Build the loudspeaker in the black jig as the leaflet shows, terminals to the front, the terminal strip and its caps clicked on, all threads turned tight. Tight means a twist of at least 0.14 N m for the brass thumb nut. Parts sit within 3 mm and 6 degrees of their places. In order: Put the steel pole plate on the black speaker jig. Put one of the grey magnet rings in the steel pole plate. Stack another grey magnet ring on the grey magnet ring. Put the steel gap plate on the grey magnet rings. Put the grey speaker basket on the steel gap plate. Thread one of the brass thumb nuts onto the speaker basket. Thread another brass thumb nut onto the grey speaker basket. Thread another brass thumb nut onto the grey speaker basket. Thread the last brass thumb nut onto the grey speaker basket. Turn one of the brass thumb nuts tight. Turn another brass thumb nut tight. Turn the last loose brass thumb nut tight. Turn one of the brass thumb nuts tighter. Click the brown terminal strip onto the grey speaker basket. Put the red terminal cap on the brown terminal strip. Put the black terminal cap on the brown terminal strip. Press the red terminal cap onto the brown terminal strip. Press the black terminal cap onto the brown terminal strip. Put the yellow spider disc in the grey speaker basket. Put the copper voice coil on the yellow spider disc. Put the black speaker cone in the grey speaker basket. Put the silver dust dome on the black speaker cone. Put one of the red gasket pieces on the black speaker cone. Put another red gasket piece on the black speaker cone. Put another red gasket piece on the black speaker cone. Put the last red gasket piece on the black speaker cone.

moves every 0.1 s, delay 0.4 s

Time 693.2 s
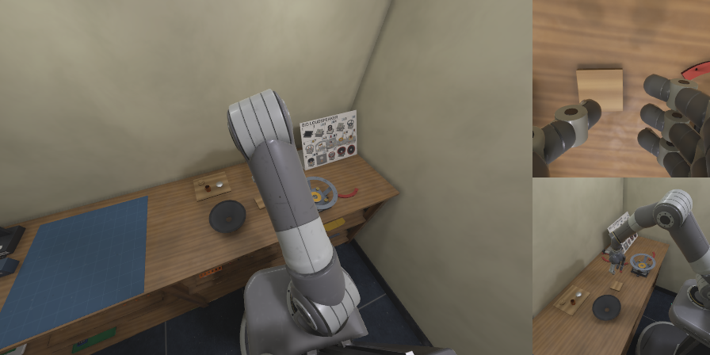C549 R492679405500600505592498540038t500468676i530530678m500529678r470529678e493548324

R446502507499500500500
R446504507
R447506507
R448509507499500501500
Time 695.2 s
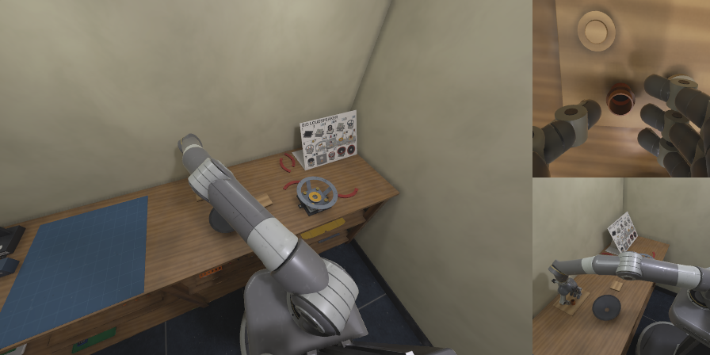C549 R415699415500600500592500540038t500468676i530530678m500529678r470529678e462596334

R500505500
hold
hold
hold
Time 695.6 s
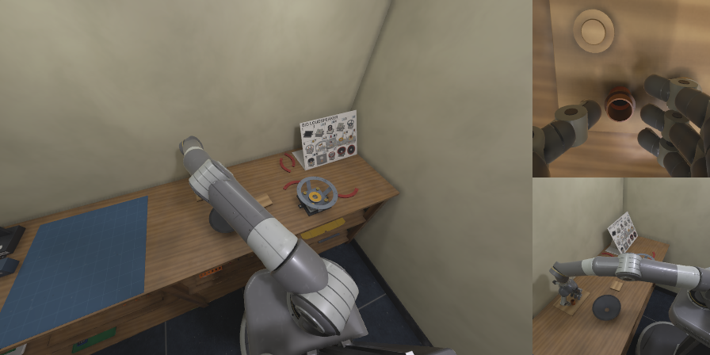C549 R415703415500600500592500540038t500468676i530530678m500529678r470529678e462599335

Rt500505500i500494499m500496500r500496500
hold
Rt500505500i500495500r500496500
Rt500505500i500496500m500496500r500496500
Rr500496500
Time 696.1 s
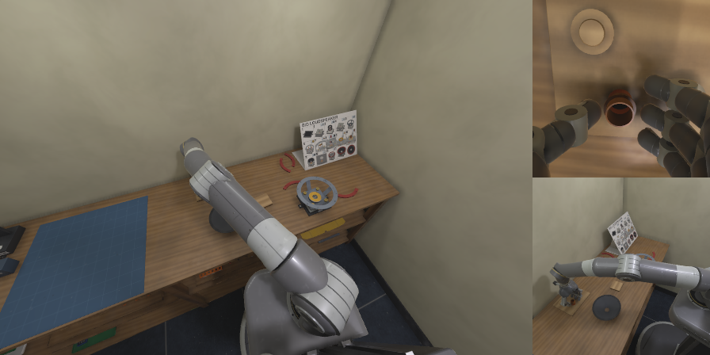C549 R415704415500600500592500540037t500468676i530529678m500529678r470529678e462599335

Rt500501500i500499500m500501500r500501500
Rt500509497i500496499m500496499r500497499
Rt500517493i500492497m500491497r500493497
Rt500520492i500490497m500489497r500490497
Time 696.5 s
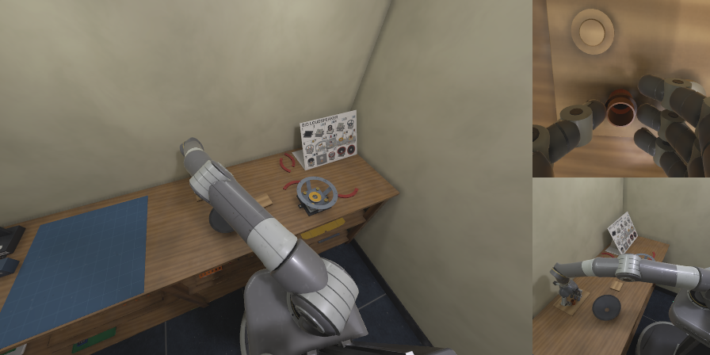C549 R415704415500600500592500540027t500474676i530523678m500524678r470524678e462599335

Rt500514494i500494498r500494498
Rt500511497i500497500m500485496r500497500
Rt500506499m500487497r500500501
Rt500504499i500501501m500488497r500502501
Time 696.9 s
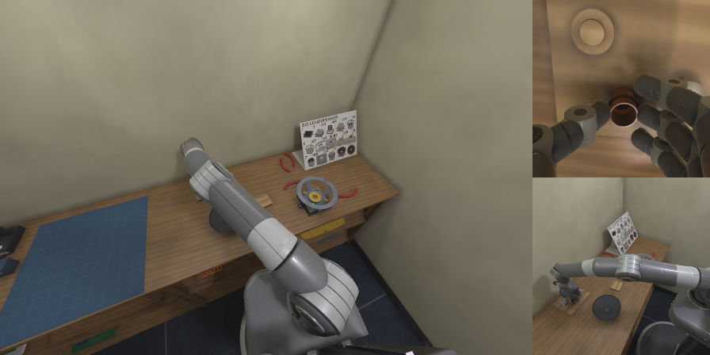C549 R415704415500600500592500540022t500480674i530517676m500526678r470519676e462599335

Rt500502500i500503502m500490498r500503502
Rt500500501i500504501m500492498r500504501
R501501500t500499500i500504501m500493498r500504501
Rt500499500i500504501m500494499
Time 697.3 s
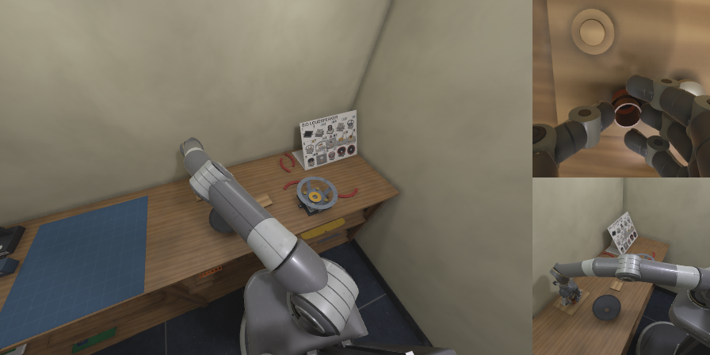C549 R415704415500600500592500540022t500481674i530513676m500527678r470515676e462599335

Rm500496499r500503501
Rt500500499i500502501
Rt500501500
R500499500i500501500m500496499
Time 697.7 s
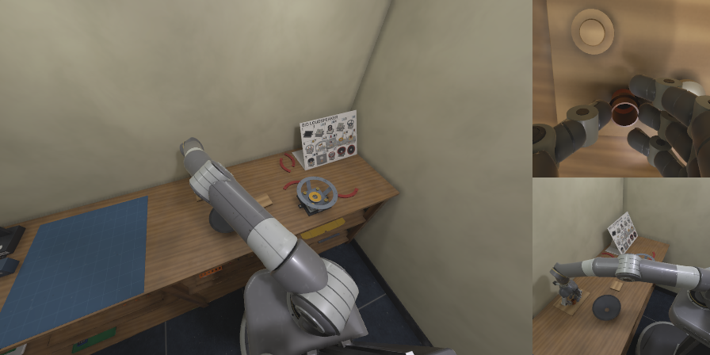C549 R415704415500600500592500540024t500477676i530517677m500525678r470520677e462599335

R501489500t500504499i500499499m500495499r500499500
R504477499
R517467498500500501500e503468491
R532465496499500501500
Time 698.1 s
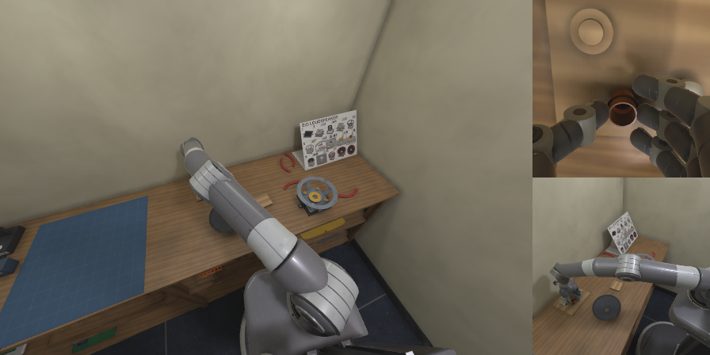C549 R415704415500600500592500540025t500476676i530519678m500524678r470521678e462599335

R542466495499500501500t500503499m500496499
R546469495499500501500i500501500
R548473494499500501500t500502499
R549475494
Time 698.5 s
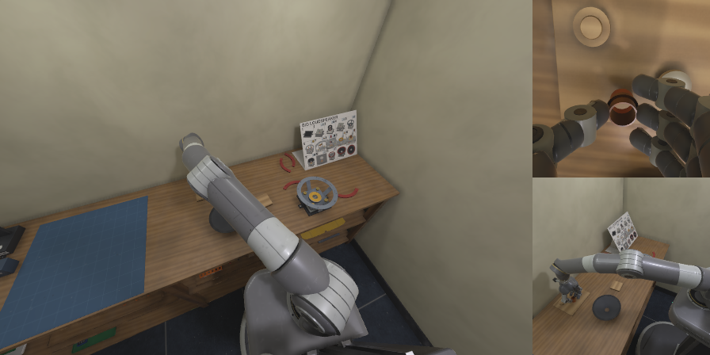C549 R420693414499600500592501539024t500477676i530518677m500524678r470520678e464585332

R551479494499500500500
R553482495498500501500t500504499i500499500m500495499
R554486495t500505499r500499500
R555489494499500501500m500494499
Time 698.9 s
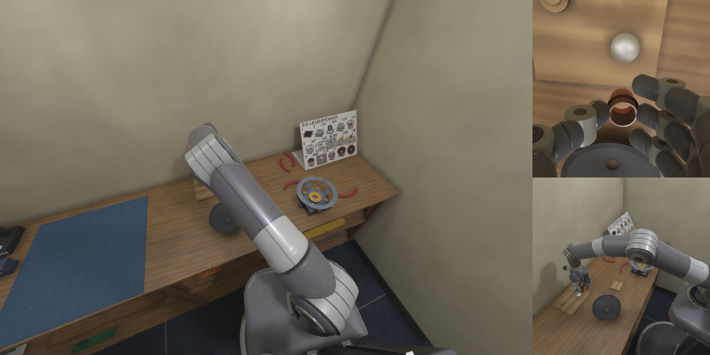C549 R440680411497600500592503539024t500477676i530519677m500524678r470520678e473566327

R554494493499500501500m500494498
R555496494498500501500t500503499m500495498
R555498495t500501500r500501500
R555500494499500501500i500501501m500496499
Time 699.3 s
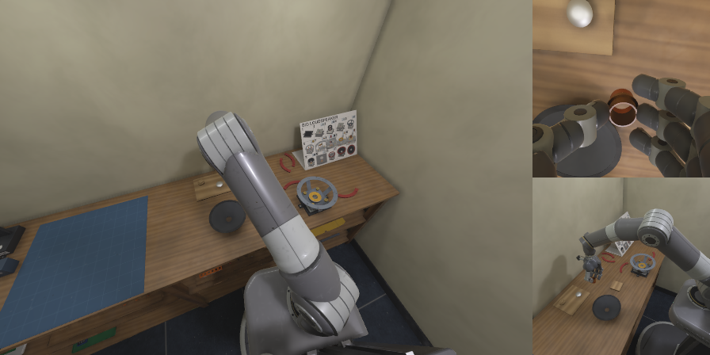C549 R463673409495600498592506540024t500477675i530518677m500525678r470520678e485554325

R555500493499500501500t500501500
R555500493499500501500t500501500m500497500
R555500494499500501500i500501500r500501500
R555500494499500501500
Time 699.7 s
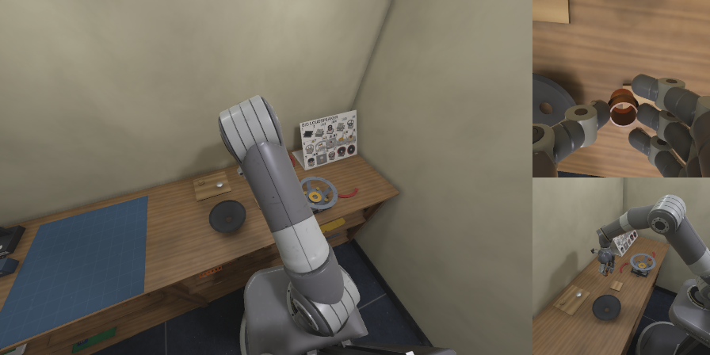C549 R490672405492600497591508540024t500477676i530518677m500525678r470520678e497547326

R555501493499500502500
R555502493t500501499
R555502494499500501500m500498499
R554503494499500501500
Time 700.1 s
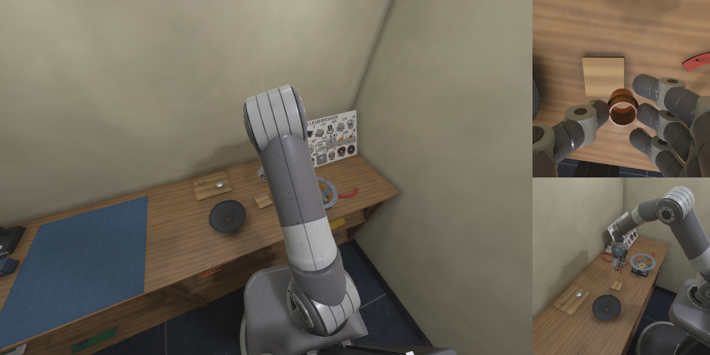C549 R511672403490599496591511540025t500476676i530519678m500525679r470521678e508544327

R554505494499500501500t500501500r500501500
R555506493499500501500t500503499i500499500m500496499r500499500
R555507494499500501500t500504499
R552510494499500501500
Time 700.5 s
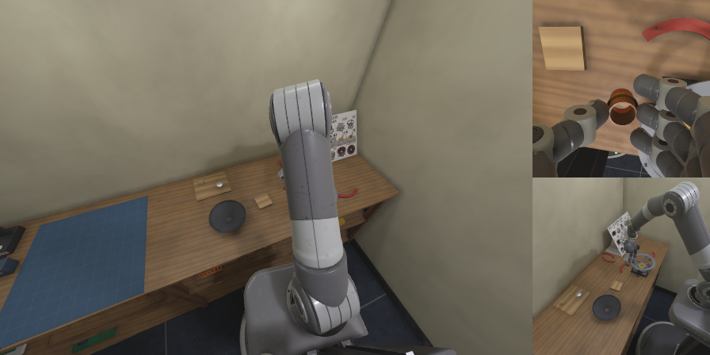C549 R535673400487599495591513540025t500476676i530520678m500524679r470521678e519544330

R539523495
R525534497500501501500t500502499e513520520
R511535499t500501500m500497499r500501500
R503528500
